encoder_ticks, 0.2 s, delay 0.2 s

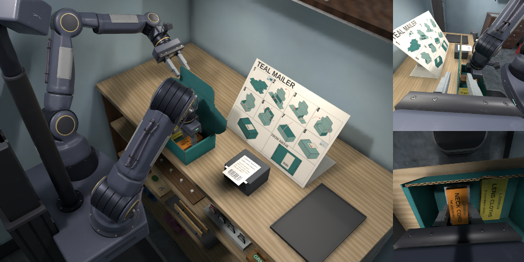R joints -19 39 8 103 -36 48 51, 452 -43 36, 10 0 -99, -1 100 0, 44. L joints 11 30 14 79 34 74 81, 527 92 252, 1 -86 -50, -100 -1 0, 38. Torso joints 452. Base. Camera -127 -811 1043, 44 55 -71, 78 -63 -1
1827,2497,2139,3215,1640,2591,2628,44,2174,2388,2207,2942,2439,2889,2967,38,452,0,0,2048

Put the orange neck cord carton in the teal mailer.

1827,2498,2139,3215,1640,2591,2627,56,2174,2388,2207,2942,2439,2890,2967,0,452,0,0,2048
